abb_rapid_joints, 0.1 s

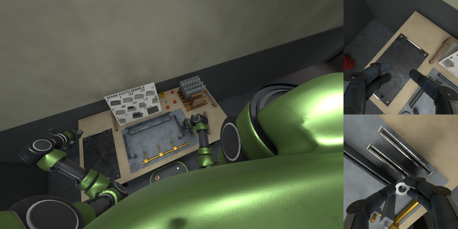R joints 25 -17 101 38 -73 102, 370 -285 90, -1 -1 -100, -71 -71 2, 15, tips 0 -17 145, 12 15 146, -12 17 146. L joints 33 1 126 36 -99 97, 482 413 356, 32 30 -90, 57 -82 -7, 30, tips 0 24 146, 12 -23 147, -12 -23 147. Torso joints 816. Base. Camera 92 -25 1003, 44 -19 -88, -39 -92 0
T_ROB_R: MoveAbsJ [24.9,-16.6,100.7,38.3,-72.7,102.2], vmax, fine, tool0;
T_ROB_R: g_MoveTo 15.4;
T_ROB_R: Set_thumb [0.0,-16.6,144.7];
T_ROB_R: Set_index [11.5,14.5,146.4];
T_ROB_R: Set_middle [-11.5,17.3,146.5];
T_ROB_L: MoveAbsJ [32.5,1.3,126.2,36.0,-99.1,97.4], vmax, fine, tool0;
T_ROB_L: g_MoveTo 29.9;
T_ROB_L: Set_thumb [0.0,23.8,145.5];
T_ROB_L: Set_index [11.5,-23.3,146.7];
T_ROB_L: Set_middle [-11.5,-23.3,146.7];
Set_torso [815.8];
Set_base [0.0,0.0,0.0];

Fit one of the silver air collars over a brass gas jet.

T_ROB_R: MoveAbsJ [8.0,-16.9,101.4,35.2,-62.6,116.6], vmax, fine, tool0;
T_ROB_R: g_MoveTo 0.4;
T_ROB_R: Set_thumb [0.0,-7.3,141.7];
T_ROB_R: Set_index [11.5,7.4,144.1];
T_ROB_R: Set_middle [-11.5,8.9,143.9];
T_ROB_L: MoveAbsJ [32.6,1.2,126.3,36.1,-99.1,97.4], vmax, fine, tool0;
T_ROB_L: g_MoveTo 30.0;
T_ROB_L: Set_thumb [0.0,23.9,145.2];
T_ROB_L: Set_index [11.5,-23.3,146.2];
T_ROB_L: Set_middle [-11.5,-23.3,146.2];
